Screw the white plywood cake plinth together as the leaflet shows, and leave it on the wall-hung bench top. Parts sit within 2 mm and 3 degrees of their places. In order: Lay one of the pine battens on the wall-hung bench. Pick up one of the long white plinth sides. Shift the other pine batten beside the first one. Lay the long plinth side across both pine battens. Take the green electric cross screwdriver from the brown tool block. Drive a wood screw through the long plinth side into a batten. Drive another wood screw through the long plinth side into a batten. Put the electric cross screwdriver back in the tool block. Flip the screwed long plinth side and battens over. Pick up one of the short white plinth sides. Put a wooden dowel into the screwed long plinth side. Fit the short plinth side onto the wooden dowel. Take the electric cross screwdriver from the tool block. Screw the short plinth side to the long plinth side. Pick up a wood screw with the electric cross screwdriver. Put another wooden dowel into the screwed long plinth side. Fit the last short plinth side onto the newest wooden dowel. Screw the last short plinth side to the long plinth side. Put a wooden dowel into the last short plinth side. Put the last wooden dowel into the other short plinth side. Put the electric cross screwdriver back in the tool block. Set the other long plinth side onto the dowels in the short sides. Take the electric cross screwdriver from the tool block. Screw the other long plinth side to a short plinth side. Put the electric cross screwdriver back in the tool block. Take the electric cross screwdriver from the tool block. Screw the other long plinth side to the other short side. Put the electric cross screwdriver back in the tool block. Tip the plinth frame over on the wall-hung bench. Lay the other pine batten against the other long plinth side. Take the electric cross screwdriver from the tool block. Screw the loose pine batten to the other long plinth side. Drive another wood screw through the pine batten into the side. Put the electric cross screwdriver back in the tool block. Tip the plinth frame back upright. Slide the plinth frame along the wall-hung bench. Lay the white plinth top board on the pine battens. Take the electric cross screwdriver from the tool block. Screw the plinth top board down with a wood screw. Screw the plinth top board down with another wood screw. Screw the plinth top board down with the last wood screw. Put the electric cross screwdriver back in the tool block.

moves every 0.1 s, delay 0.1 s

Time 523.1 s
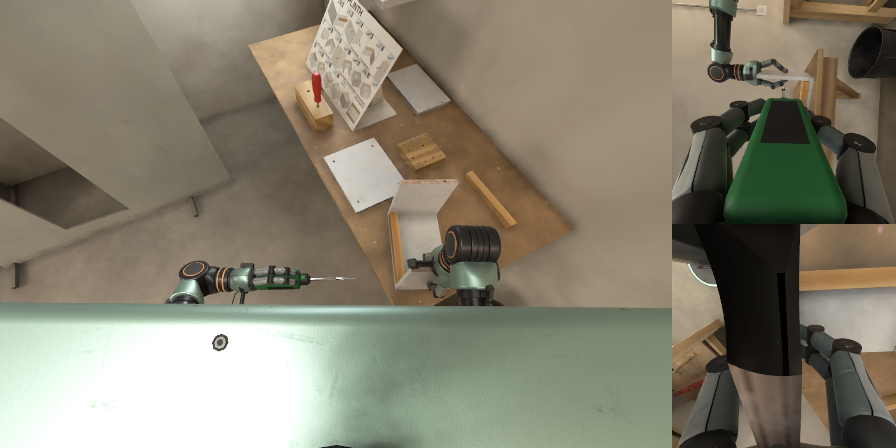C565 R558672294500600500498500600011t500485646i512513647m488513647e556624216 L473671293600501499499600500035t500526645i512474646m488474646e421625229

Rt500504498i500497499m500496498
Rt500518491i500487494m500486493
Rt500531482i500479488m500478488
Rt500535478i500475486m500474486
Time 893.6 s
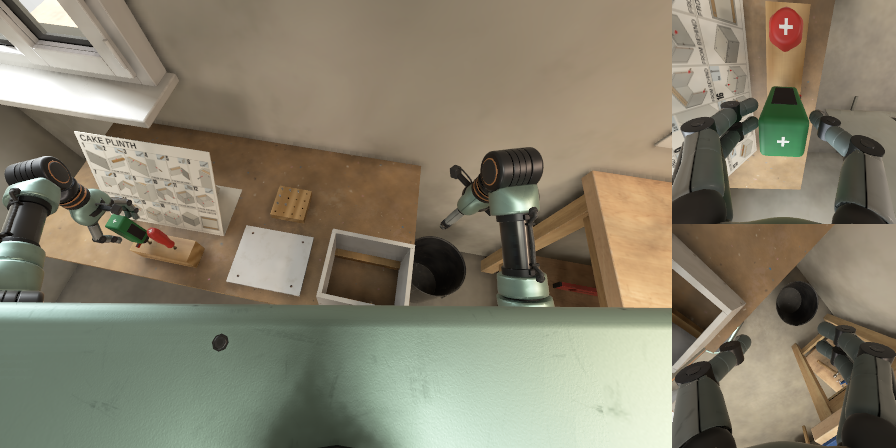C565 R576655331504599515578488561074t500454645i512545646m488545647e581625248 L354676331502600499480500402057t500538646i512464647m488464647e384601259

L501517499
L501512498
L501507499
hold
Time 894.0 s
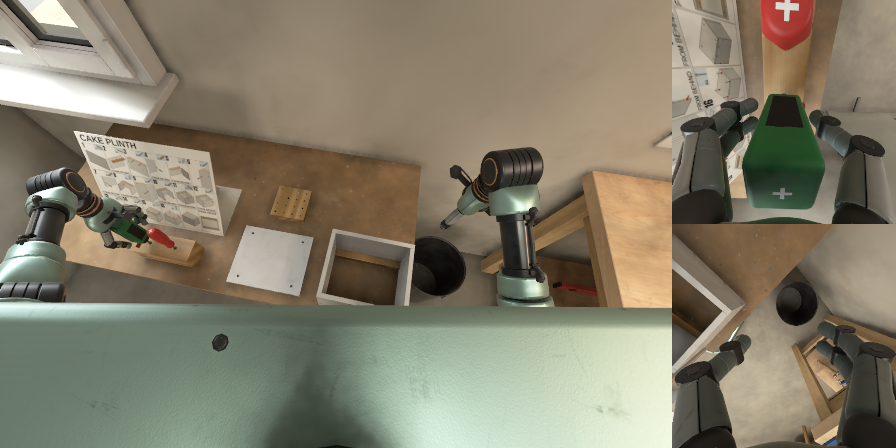C565 R576655331504599515578488561074t500454645i512545646m488545647e581625247 L354685331502600499480500402057t500538646i512464647m488464647e387603263

hold
hold
Lt500496499i500503500m500503500
Lt500484496i500512498m500512498
Lt500495499i500503499m500504499
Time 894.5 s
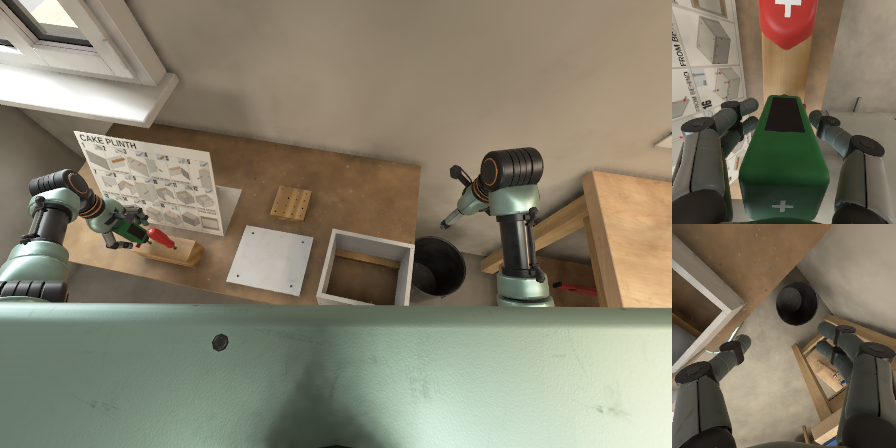C565 R576655331504599514578488561074t500454645i512545646m488545647e581625248 L354686331502600500480500402049t500533645i512467646m488467647e388604263

Lt500482496i500514497m500514497
Lt500506502i500497501m500497501
hold
Lt500508501
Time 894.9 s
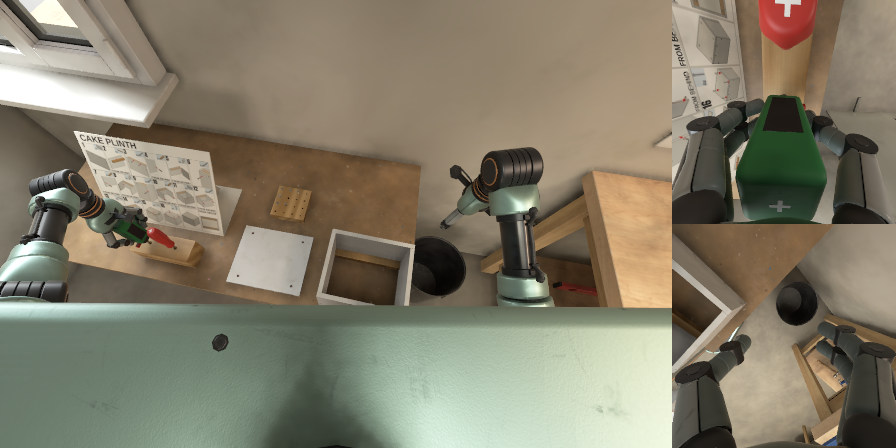C565 R576655331504599514578488561074t500454645i512545646m488545647e581625248 L354686331501600500480500402041t500529645i512471646m488471646e388604263

Lt500504501
Lt500501500
L501500499t500499500
L501501499
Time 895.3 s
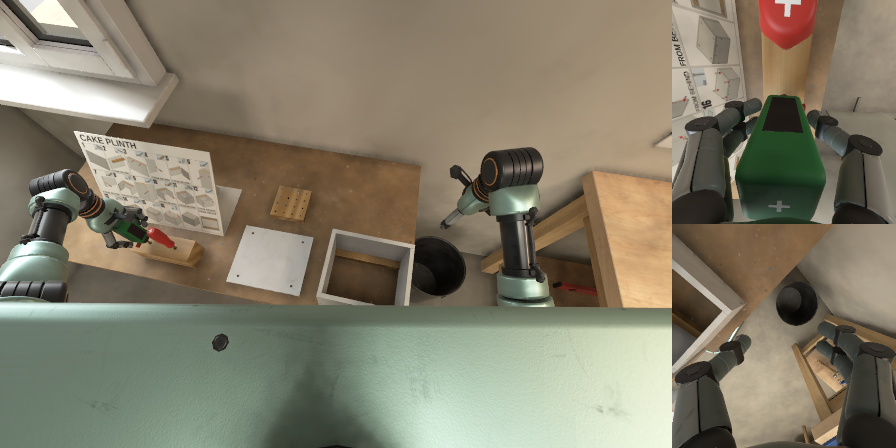C565 R576655331504599514578488561074t500454645i512545646m488545647e581625248 L354686331502600499480500402049t500534646i512468647m488468647e388604263

L501501499
L501501499
L501501499
L501501499
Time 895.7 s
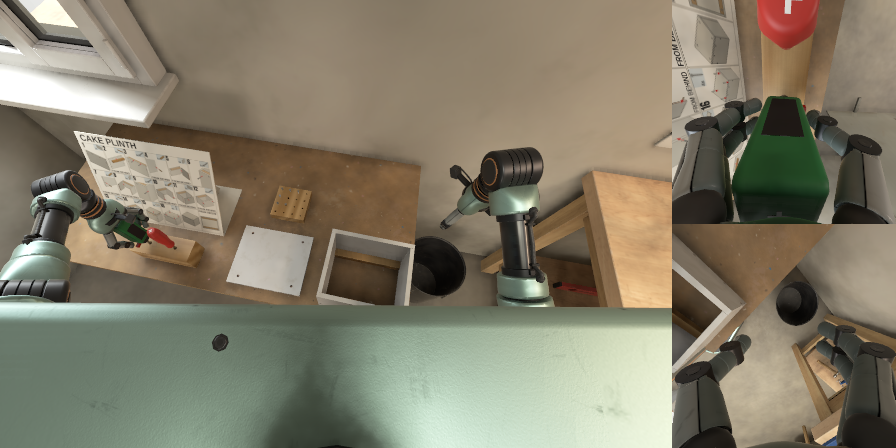C565 R576655331504599514578488561074t500454645i512545646m488545647e581625248 L354687331502600499480500402048t500534646i512468647m488468647e388604264

L500501499
L500501499
L501500499
L501499499
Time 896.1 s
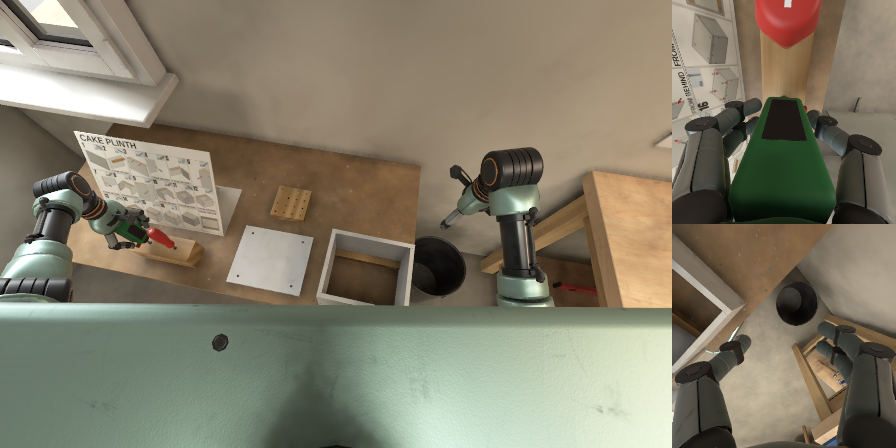C565 R576655331504599514578488561074t500454645i512545646m488545647e581625248 L354688331502600499480500402048t500534646i512468647m488468647e389604264

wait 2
L501500499
L501501499
L501501499
L500501499
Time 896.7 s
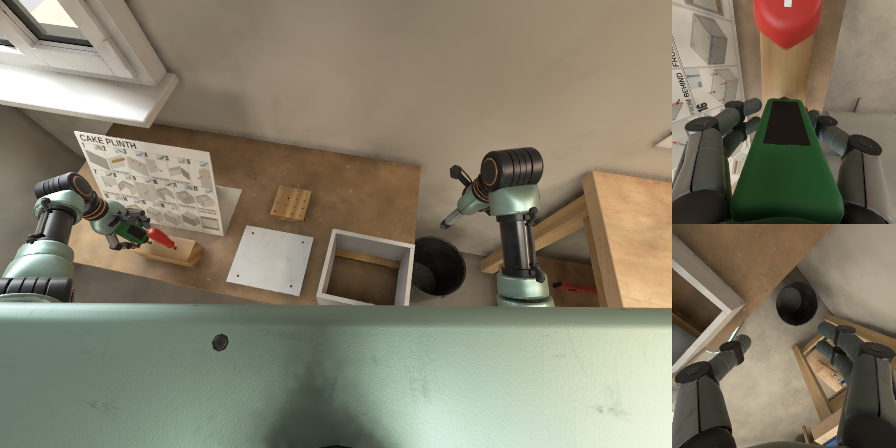C565 R576655331504599514578488561074t500454645i512545646m488545647e581625248 L354689331502600499480500402048t500534646i512468647m488468647e389604265

L501502499
L501502499
hold
hold
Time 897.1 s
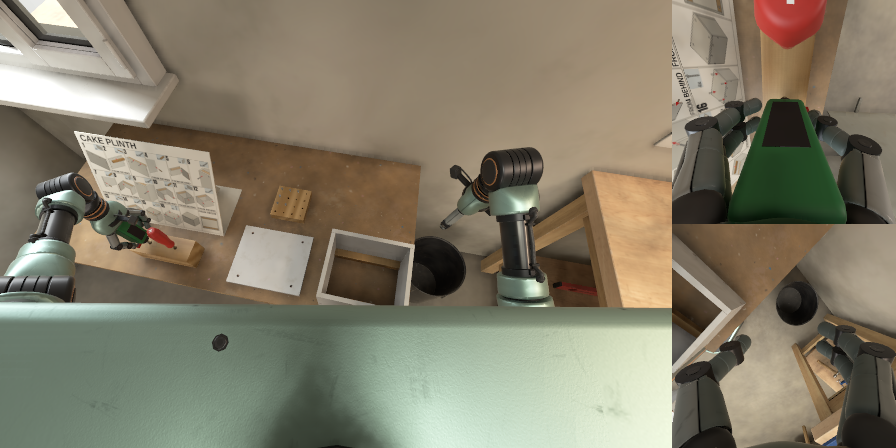C565 R576656331504599515578488561074t500454645i512545646m488545647e580625248 L354689331501600500480500402048t500534646i512468647m488468647e389604265

L501502498
hold
hold
hold
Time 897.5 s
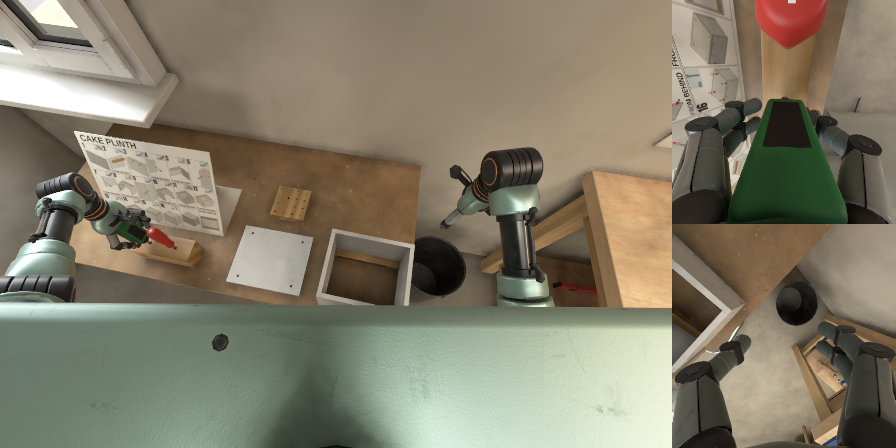C565 R576656331504599515578488561074t500454645i512545646m488545647e580625248 L354689331501600500480500402048t500534646i512468647m488468647e389604265

hold
Lt500495500i500505500m500505500
hold
Lt500495500i500505500m500505500
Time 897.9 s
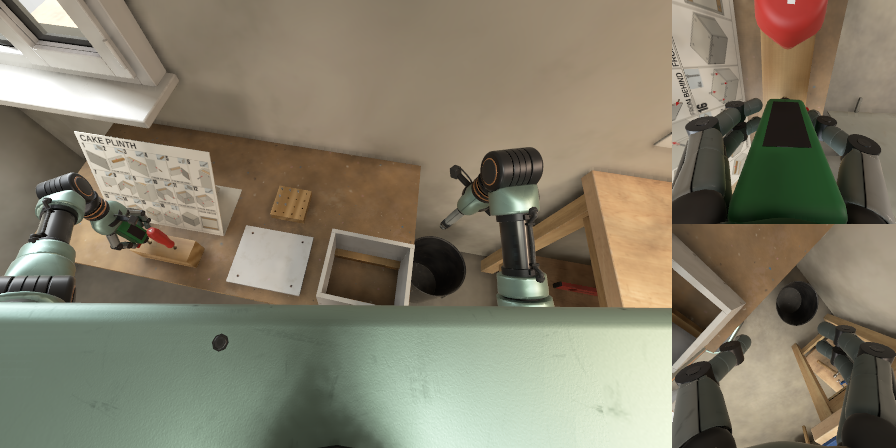C565 R576655331504599515578488561074t500454645i512545646m488545647e580625248 L354689331501600500480500402042t500531646i512471647m488471647e389604265

Lt500499500i500505500m500505500
Li500505500m500505500
Lt500499500i500501500m500501500
Lt500484495i500510497m500510497
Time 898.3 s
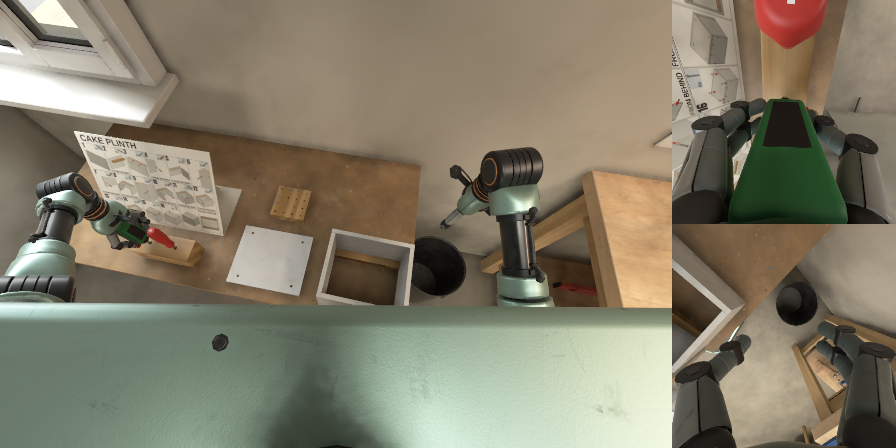C565 R576655331504599515578488561074t500454645i512545646m488545647e580625248 L354689331501600500480500402039t500530646i512474647m488474647e389604265

Lt500467487i500523492m500523492
Lt500455475i500534485m500534485
Li500534485m500534485
Li500535484m500535484
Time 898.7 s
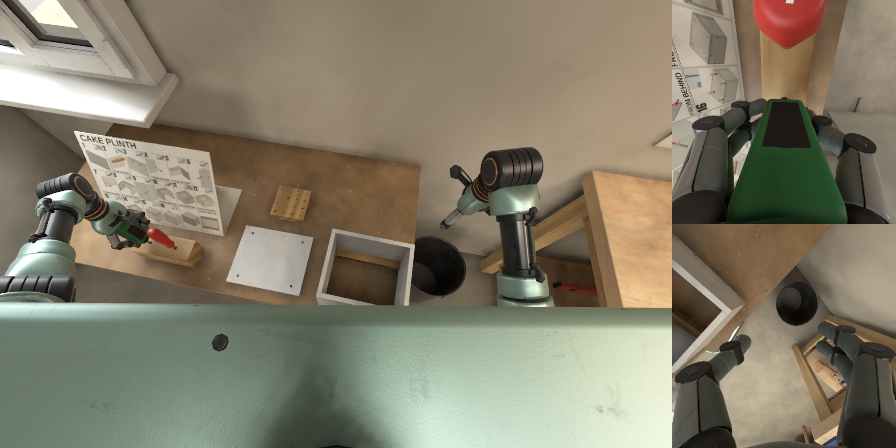C565 R576655331504599515578488561074t500454645i512545646m488545647e580625248 L354689331501600500480500402035t500527645i512475646m488475646e389604265

hold
hold
hold
hold
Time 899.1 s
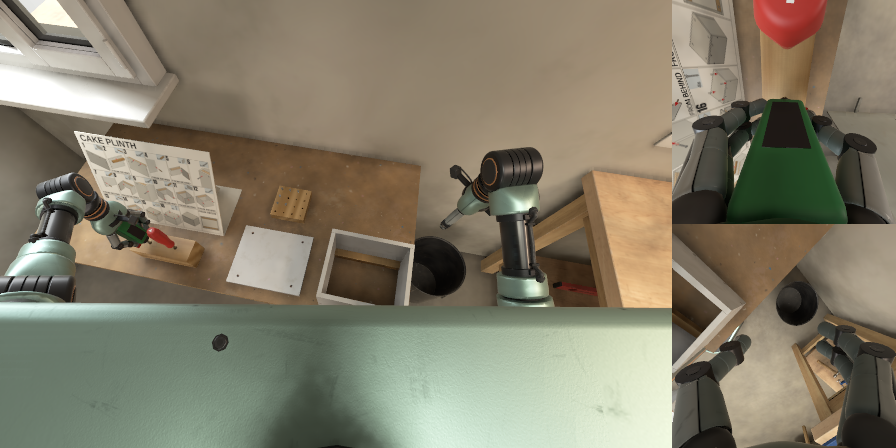C565 R576655331504599515578488561074t500454645i512545646m488545647e580625248 L354689331501600500480500402035t500527645i512475646m488475646e389604265

hold
hold
hold
hold
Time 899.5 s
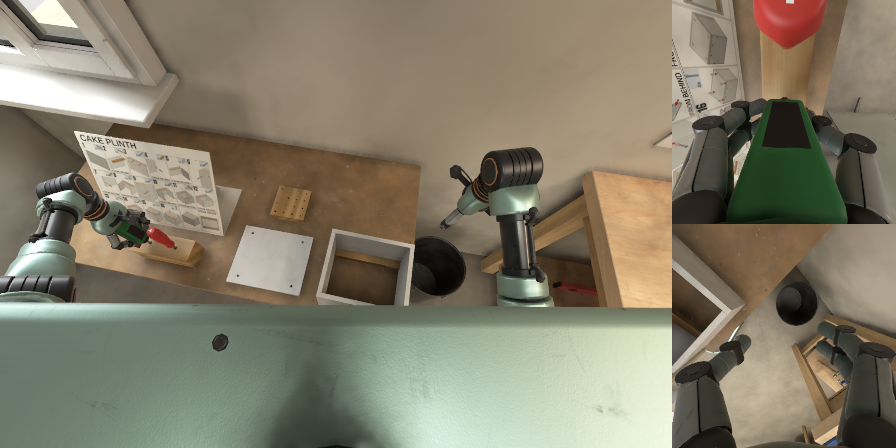C565 R576655331504599515578488561074t500454645i512545646m488545647e580625248 L354689331501600500480500402035t500527645i512475646m488475646e389604265

hold
L500492499
L500482498
L499469499
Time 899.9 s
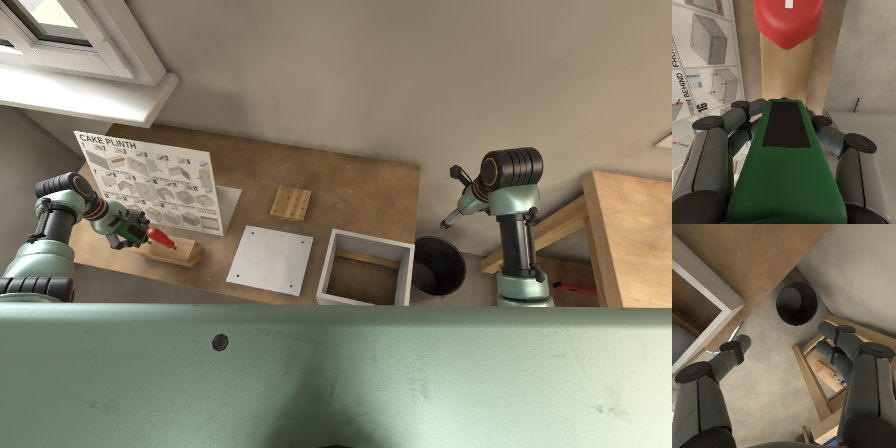C565 R576655331504599514578488561074t500454645i512545646m488545647e581625247 L354688331501600499480500402035t500527645i512475646m488475646e389604265

L501459499
L502451504501499500500
L504448512503497499500
L508453525505492498500
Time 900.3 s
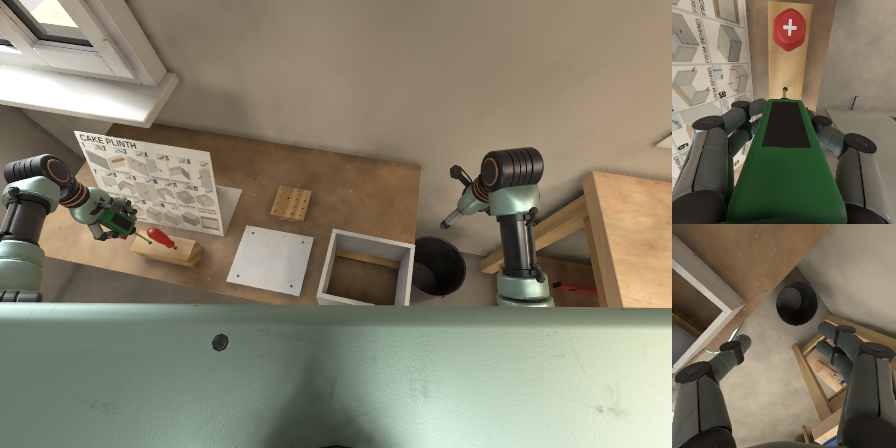C565 R576655331504599515578487561074t500454645i512545646m488545647e581625248 L354671332501600501481501402035t500527645i512475646m488475646e383600259

L513462535506488498500
L519467538505485498500
L524471533503483498500
L528477524499482498500
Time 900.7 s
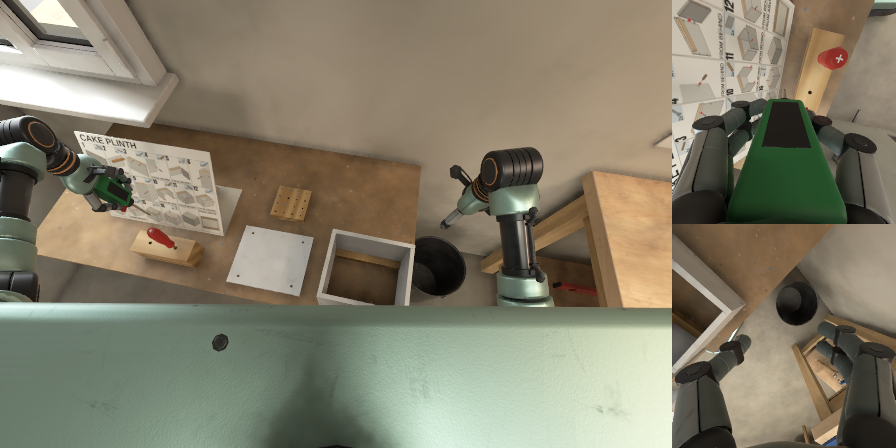C565 R576655331505599514578488561074t500454645i512545646m488545647e581625247 L360656347504600508499508400035t500527645i512475646m488475646e382597264

L530486513494483498500
L532496505491485499500
L533504500489486501500
L537510496487487502500
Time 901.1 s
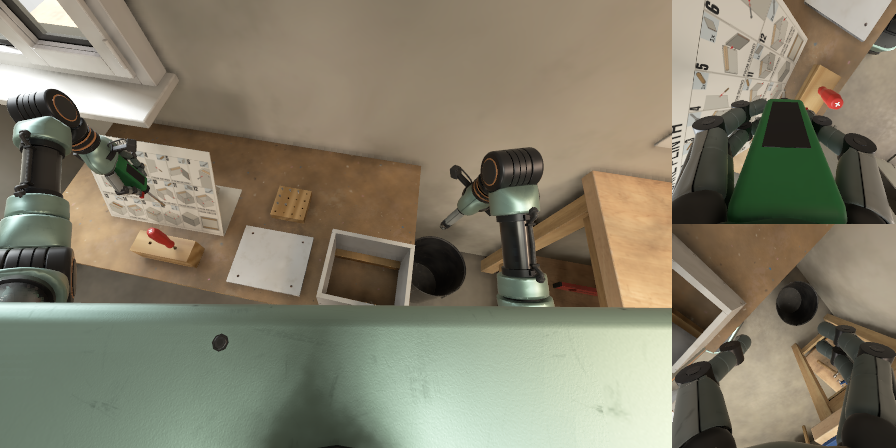C565 R576655330505599515578487561074t500454645i512545646m488545647e581625247 L374653352504600498526497404035t500527645i512475646m488475646e393601276

L541514495486488503500
L546518494487490504500
L550520496488492505500
L551519500490495505500
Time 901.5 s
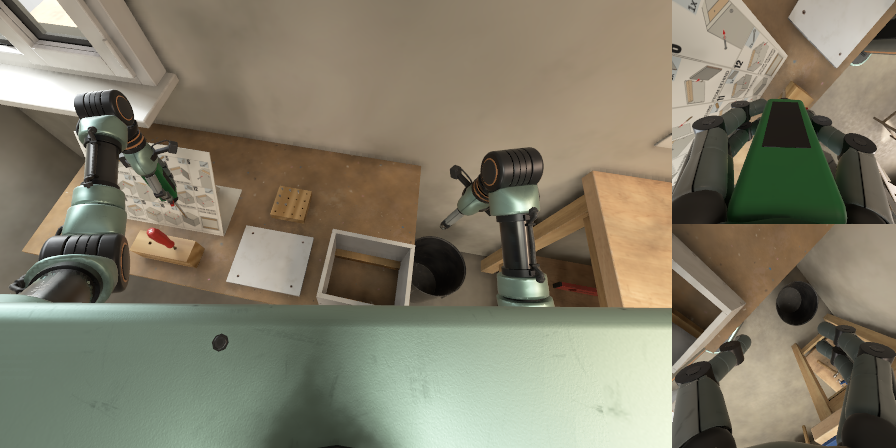C565 R576655330505599514578488561074t500454645i512545646m488545647e581625247 L390660350501598481540482410035t500527645i512475646m488475646e404606282

L553517504493498505500
L551514509497501504500
L553513512500502503500
L552510516504504502500
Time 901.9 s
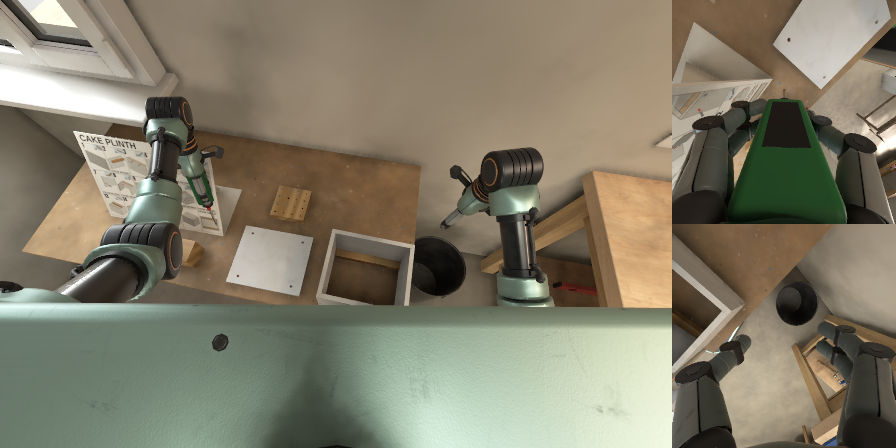C565 R576655330504599514578488561074t500454645i512545646m488545647e580625247 L411668353495596473543477413035t500527645i512475646m488475646e421609288

L551508517506505501500
L550505519508505500500
L549503520510505499500
L546501519511504497500
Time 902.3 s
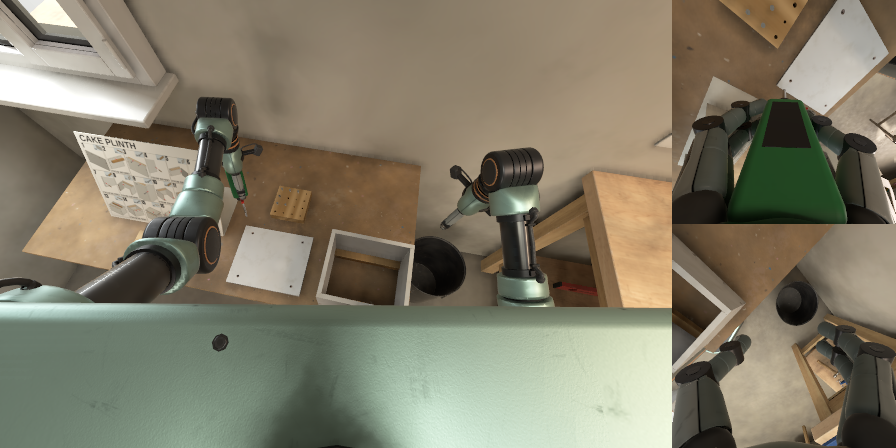C565 R576655330504599514578488561074t500454645i512545646m488545647e580625247 L433672361493598482537486408035t500527645i512475646m488475646e437609291

L541499515510503496500
L535498512509502496500
L528497509507502496500
L519497506505501497500
